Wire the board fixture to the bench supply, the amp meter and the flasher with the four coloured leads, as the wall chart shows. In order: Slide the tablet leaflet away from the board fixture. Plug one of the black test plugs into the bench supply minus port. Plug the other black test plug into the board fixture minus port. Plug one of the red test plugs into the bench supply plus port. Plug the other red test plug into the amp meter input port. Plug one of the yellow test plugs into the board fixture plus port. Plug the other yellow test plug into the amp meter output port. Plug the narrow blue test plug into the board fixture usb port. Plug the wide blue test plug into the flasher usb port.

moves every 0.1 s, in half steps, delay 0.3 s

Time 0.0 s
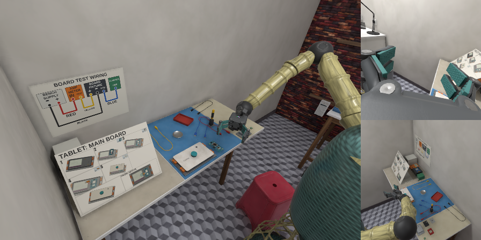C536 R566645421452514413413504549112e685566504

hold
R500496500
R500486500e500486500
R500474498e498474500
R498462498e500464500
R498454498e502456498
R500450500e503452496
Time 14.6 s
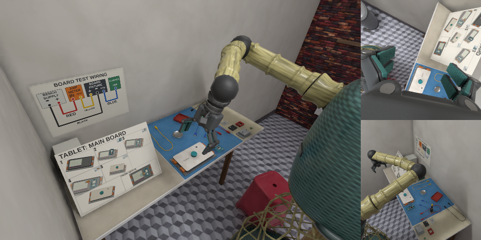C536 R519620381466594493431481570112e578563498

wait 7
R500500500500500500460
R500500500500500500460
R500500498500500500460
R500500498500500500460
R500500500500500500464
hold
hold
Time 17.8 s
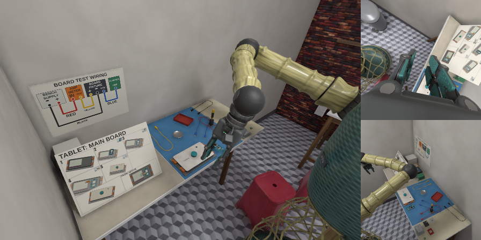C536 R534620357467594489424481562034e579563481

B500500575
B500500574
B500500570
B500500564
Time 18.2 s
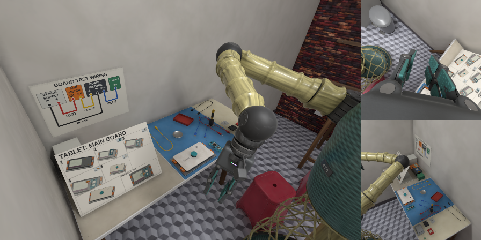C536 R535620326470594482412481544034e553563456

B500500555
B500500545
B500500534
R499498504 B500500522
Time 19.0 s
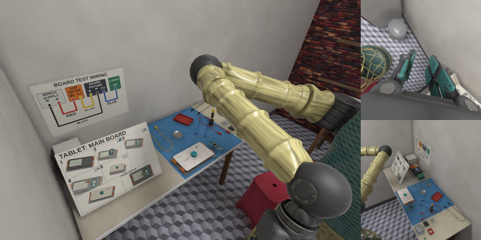C536 R549620280478594474403481514034e526563410

B535499467
R496500501 B544498461
R500500502 B551498454
B555497450
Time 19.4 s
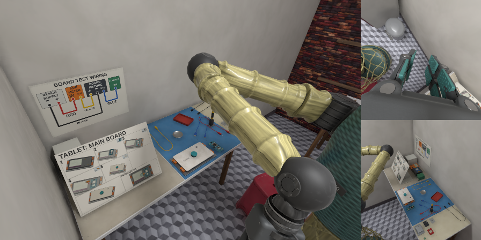C536 R541620285476594475404480518034e522563415

B559497447
B560497447
B558497448
R502498500 B555497451
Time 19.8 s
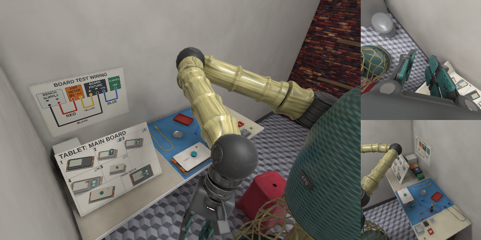C536 R512620302473594478407481531034e512563433

B550498456
B543498463
B534499470
R505498497 B524499480
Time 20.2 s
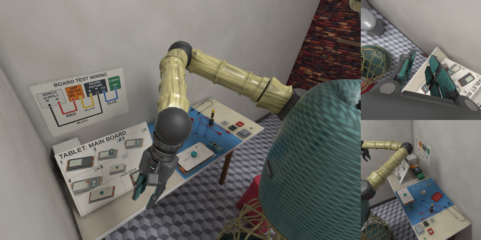C536 R481620326470594483413481546034e502563456

B513499489
R505498495
hold
hold
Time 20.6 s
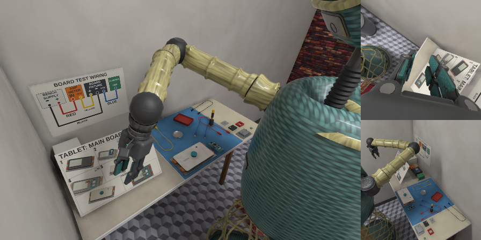C536 R464620343469594485418481554034e498563470

hold
R498500502
hold
hold
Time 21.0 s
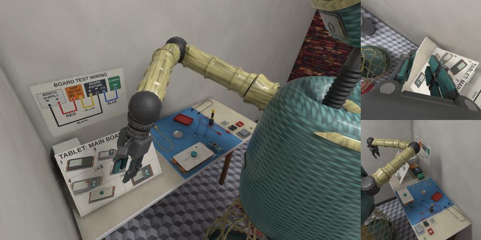C536 R464620343469594486418481554034e497563470

hold
hold
R494498511497502504513 B500500500
R487494524494504507500
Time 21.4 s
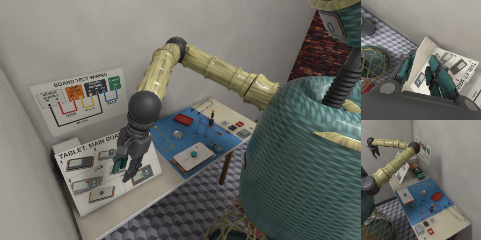C536 R464620343469594486418481554034e497563470

R476490546491506513500
R464488566493510517500
R455488583494514521500e549512571
R447488591498516522500e550514567
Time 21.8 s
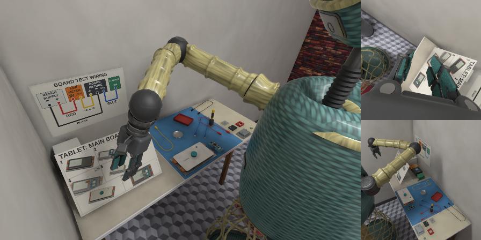C536 R462620346466593485420480556047e499563474

R446494597501518516500e550514565
R446498597502518513500
R446506597503516507500
R448514596502516502500
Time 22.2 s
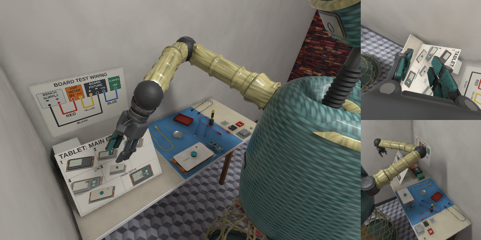C536 R452617363451586485429471564047e509566489

R448520596500516500500e537524540
R448526594496516497500e535530538
R452534588488512487500e537532538
R457536579480506478500e536538536
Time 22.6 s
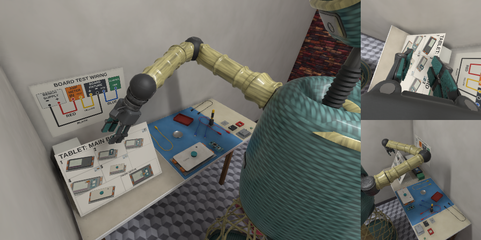C536 R440618385445583492439467572047e519568500

R463534572470502467500e532548533
R467532563461498461500
R471530553453496458500
R474528546452494456500
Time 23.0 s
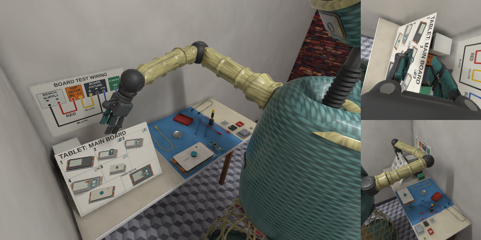C536 R431624403451586491443476579047e527576509

R479528533457494461500
R484528517466496469500
R489528502476496479500
R495526493486498489500
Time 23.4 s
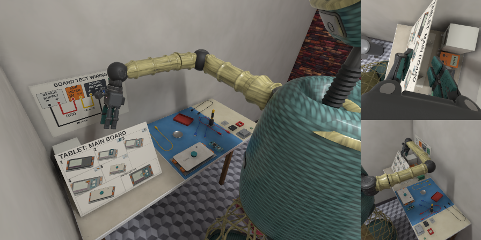C536 R424632418483589458442525577047e530588512

R498520489495500495500
R500512490
hold
R501502496
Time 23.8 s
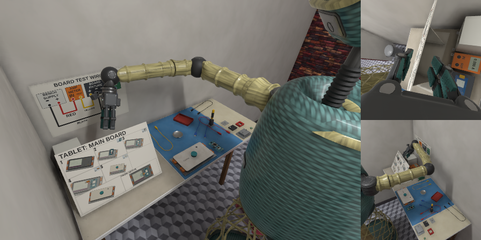C536 R421639420499580441446550568047e528596510

hold
hold
hold
hold
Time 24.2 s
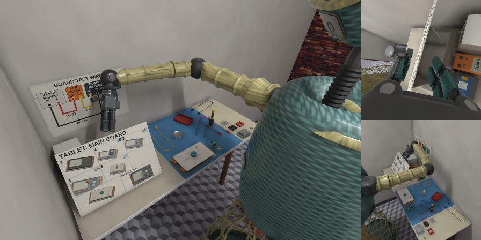C536 R421640419499580440447550568047e527597509

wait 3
R502506492e496510497
R501514486
R500524478
R502530472
R504536470
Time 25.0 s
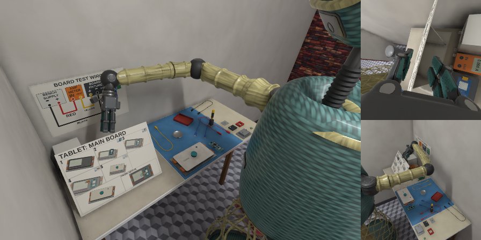C536 R421641418499580441446550568047e527598509

R502534472
R502528478
R503520484
R502508490
